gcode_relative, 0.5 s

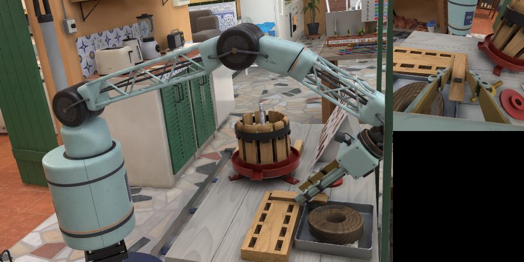R 620 -525 62, -55 51 -67, 68 73 0, 59. Base. Camera 13 -1497 690, 27 91 -33, 94 -32 -13

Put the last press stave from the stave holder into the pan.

G91 G1 X0.0 Y0.0 Z0.0 A-0.2 B-0.2 C0.0 S29.5
